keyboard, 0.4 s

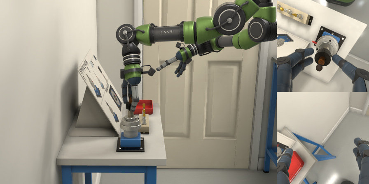R 152 488 2017, -62 74 27, 67 32 67, 126, tips 0 -75 146, 12 74 147, -12 74 147. L -25 462 1424, -5 98 18, 29 18 -94, 39, tips 0 29 146, 12 -27 146, -12 -28 146. Base. Camera 626, 0 28 96, 100 0 0

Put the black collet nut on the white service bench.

L> a2 r1 w1 e48
